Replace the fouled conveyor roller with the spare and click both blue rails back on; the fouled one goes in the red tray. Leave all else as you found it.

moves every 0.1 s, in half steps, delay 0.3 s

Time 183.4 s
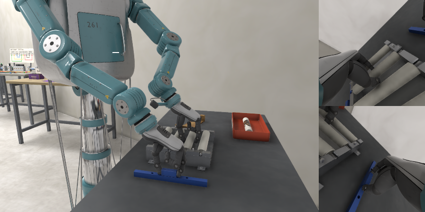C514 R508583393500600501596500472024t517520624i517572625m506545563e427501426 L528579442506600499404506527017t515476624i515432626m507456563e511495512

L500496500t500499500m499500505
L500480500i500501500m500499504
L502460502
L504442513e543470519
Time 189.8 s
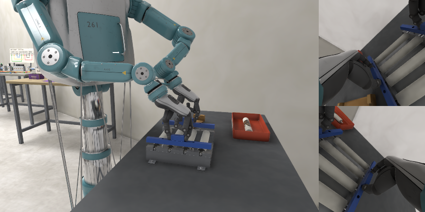C514 R515567419500600498596500472024t517520624i517572625m506545563e420509433 L529567468500600498404500528024t515481624i515427625m507456563e530488538

R500506500 L500506500
R500508500 L500508500
R500510500 L500510500
R500512500 L500512500
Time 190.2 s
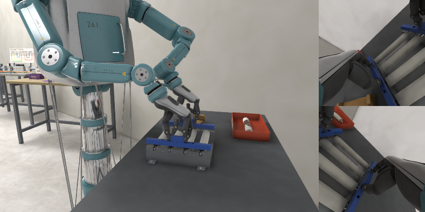C514 R515568419500600498596500472024t517520624i517572625m506545563e421509433 L529568468500600498404500528024t515481624i515427625m507456563e529488538

R500514500 L500514502
R500514500 L500516502
R498520500t503528492i501473492 L500522502
R498524500 L500526502
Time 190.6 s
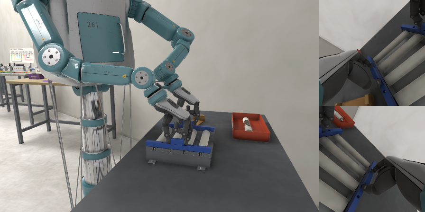C514 R515570419500600498596499472024t517520624i517572625m506545563e421509434 L529570468500600498404500528024t515481624i515427625m507456563e529489537

R498526498
Rt502528492 L501524504
hold
hold
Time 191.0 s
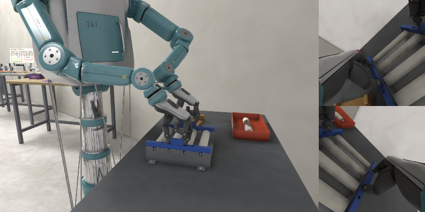C514 R516571419501600498596499473024t516519624i514571625m506545563e422509434 L529571468500600497404501528024t515481624i515427625m507456563e528490537

R495518495 L499516504
R497510495 L500508502
R497502495 L500502502e505494497
R496494497 L500496502
L500494502
